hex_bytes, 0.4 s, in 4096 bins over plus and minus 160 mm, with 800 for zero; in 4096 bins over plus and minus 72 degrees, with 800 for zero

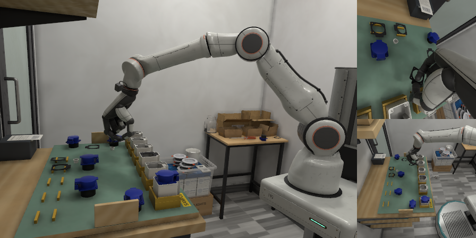R -207 288 954, 29 96 -5, -87 28 40, 0, tips 24 52 155, 26 82 157, 9 63 91, -15 59 81, -31 59 74. Base. Camera 380, 1 19 98, 100 -5 0

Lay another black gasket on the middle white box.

76451188E78F7BC521FFF800800800800800800800800800800800800800800800800800800
